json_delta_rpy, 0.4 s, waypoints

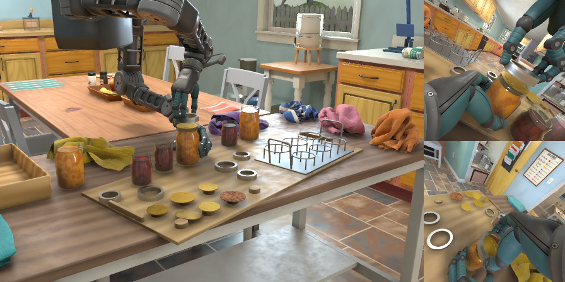R 334 -194 161, 0 0 -100, -28 -96 0, 62, tips 15 8 124, 24 85 125, 6 85 125, -10 43 56. L 335 -192 56, -9 -89 -44, -99 11 -2, 67, tips 15 -6 124, 21 -87 125, 4 -87 125, -13 -86 121. Base. Camera 607 -1502 496, -14 94 -30, 99 15 1

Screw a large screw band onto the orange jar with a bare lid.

{"right": {"position": {"x": -1.3, "y": -3.5, "z": -13.2}, "rotation": {"roll": 0.0, "pitch": 0.0, "yaw": -0.1}, "grip": 0.49, "thumb": {"thumb_x": 1.0, "thumb_y": 25.0, "thumb_z": -3.0}, "index": {"index_x": -1.0, "index_y": -11.8, "index_z": -0.8}, "middle": {"middle_x": 0.0, "middle_y": -12.9, "middle_z": -2.0}, "ring": {"ring_x": 0.0, "ring_y": 0.0, "ring_z": -0.1}}, "left": {"position": {"x": 0.3, "y": 0.4, "z": 0.2}, "rotation": {"roll": -0.1, "pitch": 0.0, "yaw": 0.0}, "grip": 0.54, "thumb": {"thumb_x": 0.8, "thumb_y": -35.8, "thumb_z": -6.0}, "index": {"index_x": -1.2, "index_y": 19.9, "index_z": -1.9}, "middle": {"middle_x": 0.2, "middle_y": 9.2, "middle_z": -1.1}, "ring": {"ring_x": 0.9, "ring_y": 5.1, "ring_z": 0.0}}}
